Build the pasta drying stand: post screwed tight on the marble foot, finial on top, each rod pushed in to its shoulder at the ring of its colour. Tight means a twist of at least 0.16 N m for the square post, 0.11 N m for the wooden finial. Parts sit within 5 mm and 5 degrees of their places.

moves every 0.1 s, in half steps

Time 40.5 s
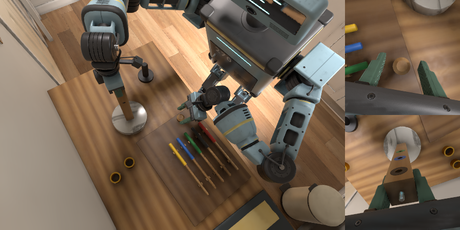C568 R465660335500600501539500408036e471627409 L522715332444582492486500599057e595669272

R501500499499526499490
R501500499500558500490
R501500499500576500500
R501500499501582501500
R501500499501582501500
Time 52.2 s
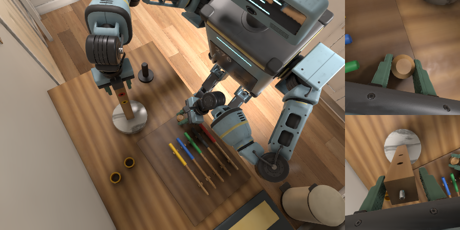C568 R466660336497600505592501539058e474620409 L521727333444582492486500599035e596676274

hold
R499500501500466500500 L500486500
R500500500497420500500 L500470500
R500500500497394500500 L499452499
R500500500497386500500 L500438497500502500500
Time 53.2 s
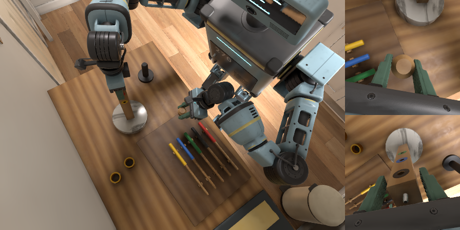C568 R466660335497600499462500592058e471626411 L520698330443582498496500600035e598658270

R500500500499386501500 L494410483500516497500e518448493
R500498500500386500500 L491410483500516500500e518452495
R500500500500386500500 L493412482500516500500e516458498
R500500500500386500500 L494416483500516500500e514460500
R501500501500386500500 L494420486500514500500
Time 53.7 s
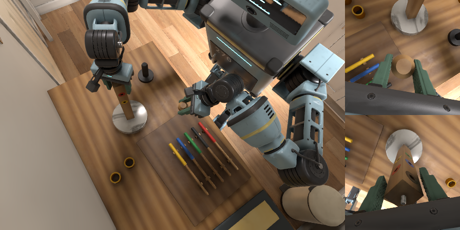C568 R466660335499600497401500511058e470629411 L518674325444583506511500599035e602645269

R501500501500384500500 L494436489500510500500
R500502500499384501500 L496456490500508500500
R500500500499386501500 L497476494
R500500500499386501500
R500500500499386501500e500502494
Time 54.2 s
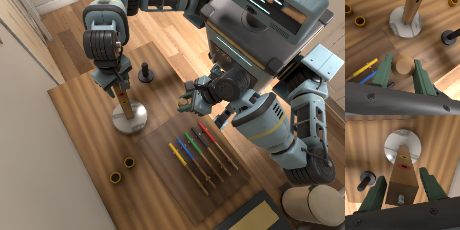C568 R466660336501600499443499418058e469632410 L517663323445583510517500598035e603641269

R500500500499386501500 L500500500
R500500500499386501500
R500502500499388501500
R500500500499420501500
R500498500499464501500
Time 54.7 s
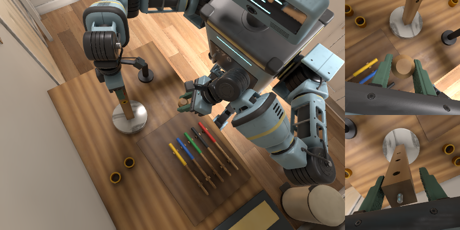C568 R466660336501600500536499407058e469633409 L517663323445583510517500599035e603641269

hold
hold
R500500500500502500460
R500500500500502500460
R500500500500500500460
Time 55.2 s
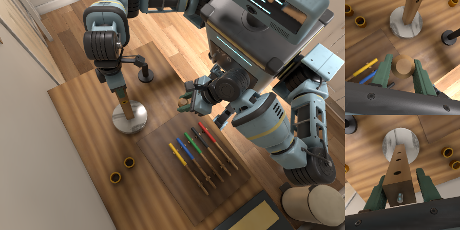C568 R466660336501600499539499408041e469633409 L517663323445583510517500599035e603641269

R500500500500500500460
R501500496
R501500496500524500500
R500500497500556500500
R501500499500576500500
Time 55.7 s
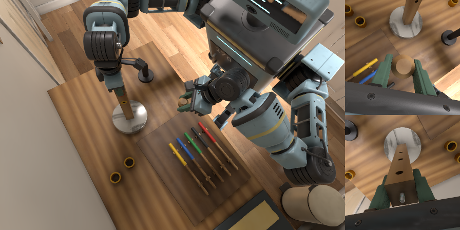C568 R466660336500600501520501402036e469633409 L517663323445583510517500599035e603641269

R501500499501580499500
R501500499501582499500
R501500499501582499500
R501500499501582499500
R501500499501580499500
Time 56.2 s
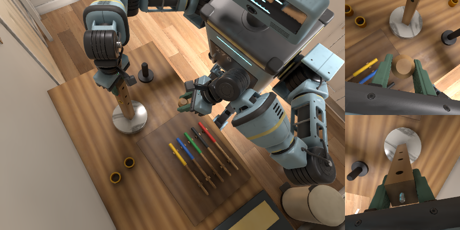C568 R466660336500600500448500415036e469632410 L517663323445583510517500599035e603641269

R501500499501580499500
R501500499500580500500
R501500499500582500500
R500500500500582500500
R500500500500580500500
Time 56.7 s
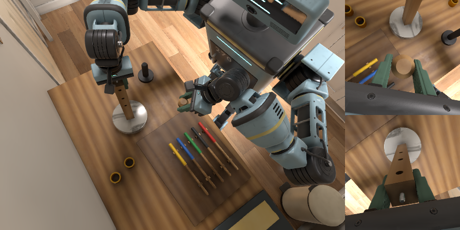C568 R466660336499600499404499474036e469631411 L517663323445583510517500599035e603641269

R500500500501580501500
R500500500501580501500
R500500500501580501500
R500500500501580501500
R501500501501580501500
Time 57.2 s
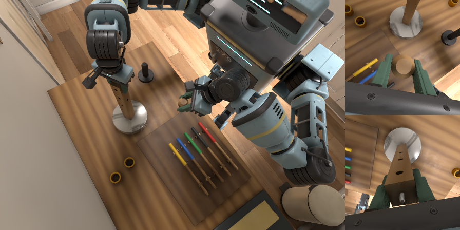C568 R466660336498600499412499547036e469630411 L517663323445583510517500599035e603641269

R501500501500580500500
R500500503500580500500
R501500501500580500500
R499500501501580501500
R500500503501580501500
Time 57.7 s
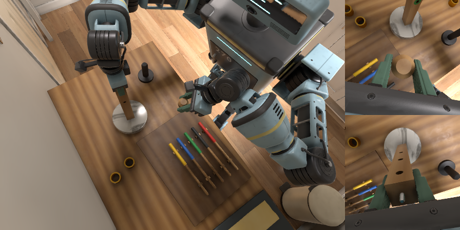C568 R466660336497600500467499594036e470629411 L517663323445583510517500599035e603641269

R500500503501580501500
R501500501501580501500
R501500501501580501500
R500500503501580501500 L501500501
R501500501501580501500
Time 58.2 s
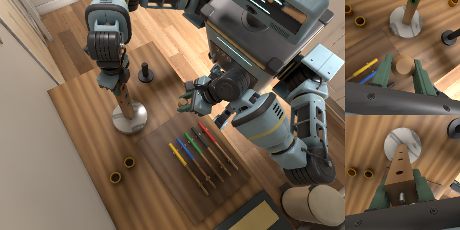C568 R466660336497600501540500592036e470627411 L517663323445583510517500599035e603641269

R501500501501576501500
R501500501501558501500
R501500501501538501500
R501500501501530501500
R501500501500528500500
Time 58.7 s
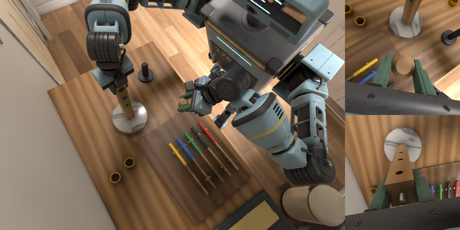C568 R466660336497600502579501561036e471626411 L517663323445583510517500599035e603641269

R501500501500528500500
R500500500501528499500
R500500500501530499500
R501500501501528499500
R501500501501520499500
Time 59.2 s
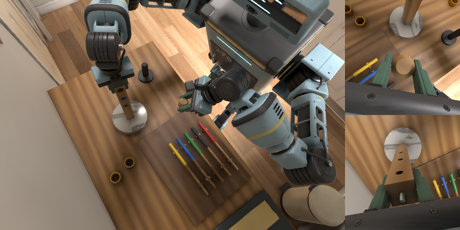C568 R466660336498600502592501539036e471626411 L518663323445583510517500599035e603641269

R501500501500514500500
R500500500500512500500
R500500500500500500500
hold
hold
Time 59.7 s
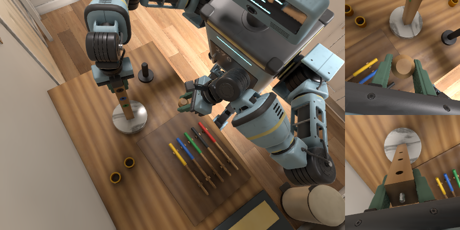C568 R466660336498600502594501533036e471626411 L518663323445583510517500599035e603641269

hold
hold
R501500501500498500522
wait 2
R500500500500498500500
hold
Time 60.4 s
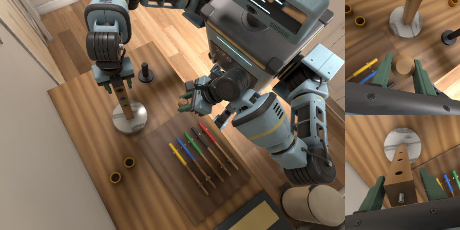C568 R466660337498600502594501534058e471626411 L518663323445583510517500599035e603641269

R499492499500486500500e506486503
R499480499499470499500e511472503
R501466499499448499500e516466501
R500458500499430499500e514474500
R500452500497420497500 L486488503
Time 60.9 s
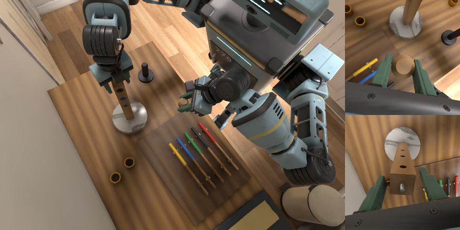C568 R466653336498600501576501566058e474619411 L518663323445583510517500599035e603641269

R499456504497416497500 L468478508
R495462511499416499500e507484504 L445462514
R491468521499418499500e505480515 L428446517
R485476538500418500500e495488531 L417438520
R480486556499416501500e487490551 L413436521
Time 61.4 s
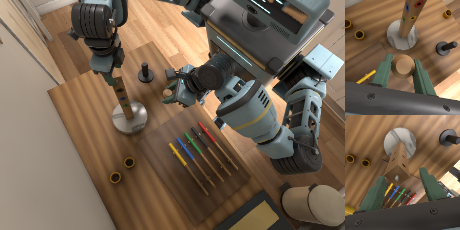C568 R464644341500600500508500600058e474616414 L502652327445583510517500598035e589634277

R477492564497416500500e483494561 L411444520
R476492566499416499500 L411452520
R480494558500416500500e488500553 L417466517
R484496548499418501500e492498545 L424480516
R487496537499430501500e492504534 L435492513
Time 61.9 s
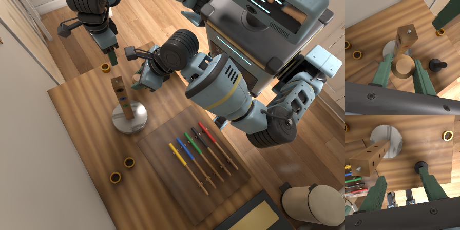C568 R459642357500600500435500576058e471615429 L479641332445583510517500599035e572627294

R491496527500446500500e493508521 L446500510
R495498514500468500500 L466500503
R497500506500488500500
L499498499
hold
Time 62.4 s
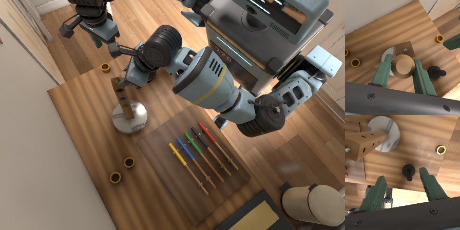C568 R457642361500600500417500556058e470617432 L472641333445583509517500599035e567626300

hold
L489500506
L473498510500500497500
L463496512
L463498512500500497500
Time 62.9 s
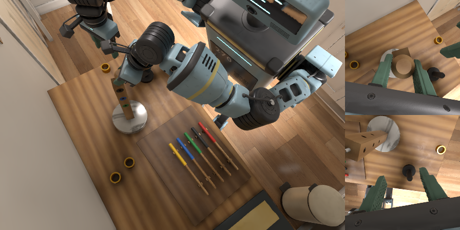C568 R457642361500600500417500556058e470617432 L467640335446584510517500599035e563625306

L473502508
L487508504
R501500499 L497508500
hold
hold
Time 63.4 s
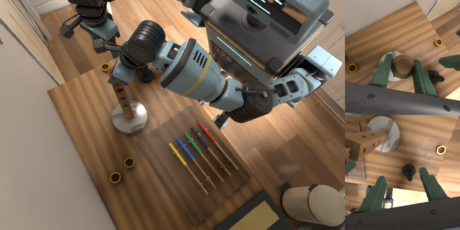C568 R457642361500600500417500556058e470617432 L463642336447584509517500599035e561626310

hold
L499502499
L499504499
L499506499
L500506500
L500508500
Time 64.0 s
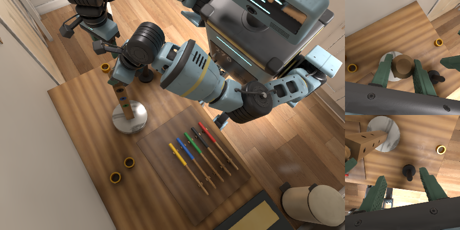C568 R457642361500600500417500556058e470617432 L463643335447584509517500599035e561626309

L500508500
L500508500
L500506500
L500508500
hold
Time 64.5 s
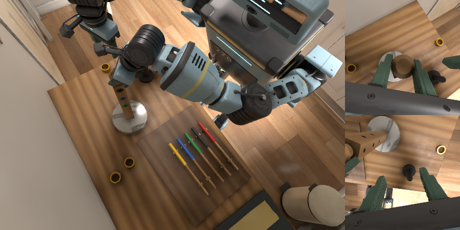C568 R457642361500600500417500556058e470617432 L463645336446584509517500599035e561627309

L500504500
L500506500
L500508500
hold
hold
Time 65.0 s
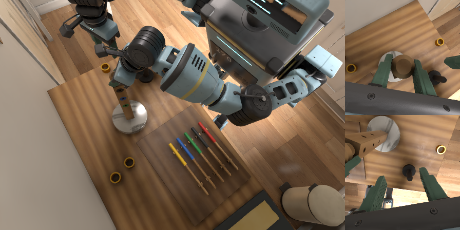C568 R457641361500600500417500556058e470617432 L463646336446584509517500599035e561628308

L499502499500500500519
hold
hold
hold
L506492500
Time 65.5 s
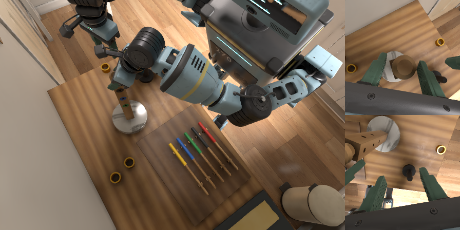C568 R457642361500600500417500556058e470617432 L463646335446584509517500599054e561628308

L518472498
R501498499500494500500 L534458494499500499500
R503498491500478500500 L549464486496504493500
R505496486500456500500e504494484 L560490478488506486496
R507494479500434500500e510488481 L571536466480510478500
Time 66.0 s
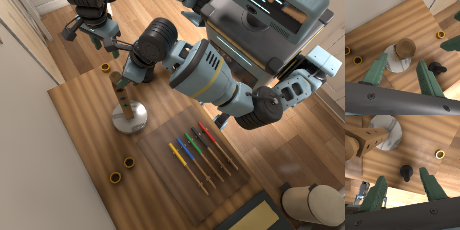C568 R458641360500600500409500541058e470616430 L473639333451587507519503598050e566624303

R508492474499418501500e509490476 L581572459475514471497
R511492469500412500500e509496470 L585590455474516467500
R513488466499410499500e513486466 L587590456472518465497
R513488460499410499500e518486461 L587588456470518465500
R515488459499410501497 L585590455470516465497
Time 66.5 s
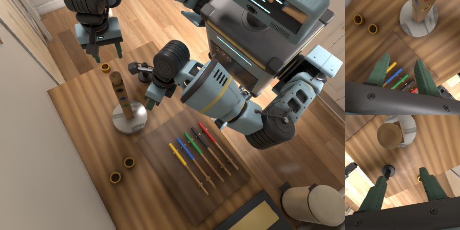C568 R461638351501600500407501463058e474613422 L496661321478597489537519591044e573628292

R516488457499410501497e520490456 L585588455472516465500e526508473
R515490456497410500500e522488457 L585586455472516465497e526494478
R515496459499410499500 L585584455471516467500e524484487
R513506466500410500500 L585584455471516467497e520490488
R509512473499410501500e509500476 L583582455472516465500e511492491
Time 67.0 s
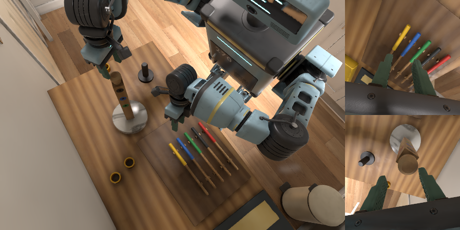C568 R465637340500600501466501406055e478612410 L519685309504593464557527577035e580628286

R507514479497410500500e505500486 L583582455472516465497e504494499
R504512487497410500500e498506490 L583580455471516467500e497506497
R503518491499410499500e493518496 L577580460475514468500e491526495
R501518496499410499500e492514500 L560580469484512471500e487538496
R501520499499412501500e494504506 L542576479495508473500
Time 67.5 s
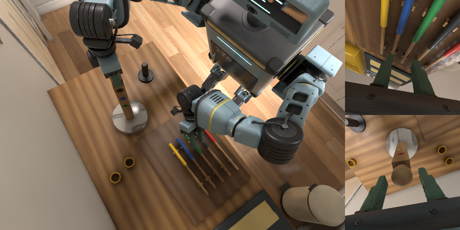C568 R466641336500600500548500412055e478615408 L540707298524578442575523562032e579632285

R500520500499410501500e495504509 L522566491502504477500
R499518501500416500500e493510504 L510550498505502486500
R499516501499434499500 L501524501504500493500
R500514500499454499500 L501508501
R500506500500476500500
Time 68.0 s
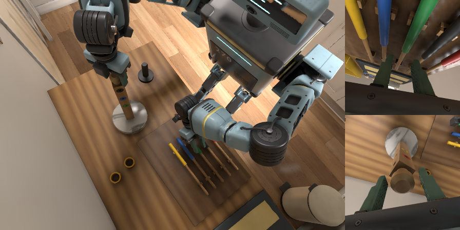C568 R466646336500600500592500461055e476617409 L543718297533575443578512561032e577639285

L500500500
hold
hold
R500500500500500500460
R500498500500500500460
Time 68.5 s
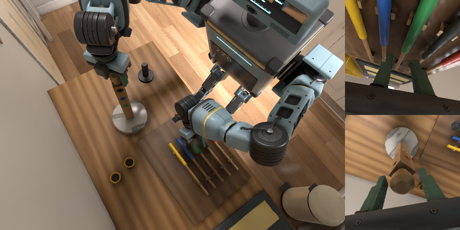C568 R466646336500600500593500464047e476617409 L543718297533576443578512561032e577639284

R500498500500500500460
R501500499499500501460
hold
R500500500
R500500500500510500500
